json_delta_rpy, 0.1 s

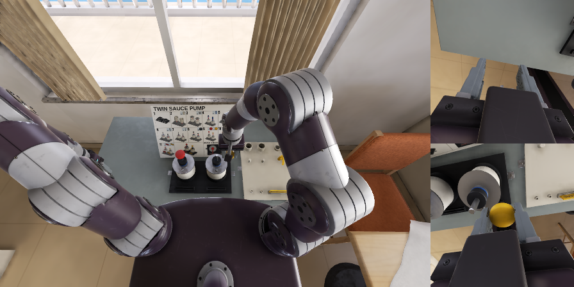R 357 -59 224, 0 -1 -100, 0 -100 1, 40. L 274 467 214, -1 -1 -100, 2 -100 1, 54. Base. Head 0 58. Camera 10 2 869, 53 0 -85, 0 -100 0

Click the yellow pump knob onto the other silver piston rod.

{"right": {"position": {"x": 4.1, "y": 13.7, "z": 7.7}, "grip": 0.32}}
